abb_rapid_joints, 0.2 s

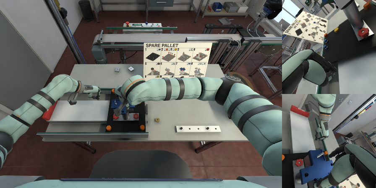R joints 63 22 -72 112 61 -93 89, 364 84 241, 0 0 -100, 79 61 0, 47, tips 13 -1 105, 12 80 105, 5 37 62. L joints 24 47 -30 87 94 -67 -24, 460 250 119, 0 0 -100, -50 86 0, 0, tips 13 -37 100, 21 -41 105, 3 -39 104. Torso joints 378. Base. Head 0 54. Camera 76 2 718, 57 0 -82, 0 -100 0
T_ROB_R: MoveAbsJ [62.9,21.9,-71.8,111.9,60.9,-93.1,89.4], vmax, fine, tool0;
T_ROB_R: g_MoveTo 46.6;
T_ROB_R: Set_thumb [12.7,-0.7,104.6];
T_ROB_R: Set_index [12.5,80.0,105.4];
T_ROB_R: Set_middle [5.2,36.9,61.9];
T_ROB_L: MoveAbsJ [23.8,46.5,-30.2,87.3,93.9,-67.1,-24.4], vmax, fine, tool0;
T_ROB_L: g_MoveTo 0.0;
T_ROB_L: Set_thumb [12.5,-36.5,99.7];
T_ROB_L: Set_index [21.0,-40.5,105.0];
T_ROB_L: Set_middle [3.5,-38.7,104.1];
Set_torso [377.8];
Set_base [0.0,0.0,0.0];
Set_head [0.1,54.3];

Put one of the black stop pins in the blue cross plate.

T_ROB_R: MoveAbsJ [63.5,22.0,-71.3,112.3,62.1,-93.9,89.8], vmax, fine, tool0;
T_ROB_R: Set_thumb [12.5,-1.5,104.5];
T_ROB_R: Set_index [12.5,79.8,105.4];
T_ROB_R: Set_middle [5.2,36.9,62.2];
T_ROB_L: Set_thumb [11.2,-29.7,101.3];
T_ROB_L: Set_index [21.0,-41.6,105.5];
T_ROB_L: Set_middle [4.4,-41.0,105.1];
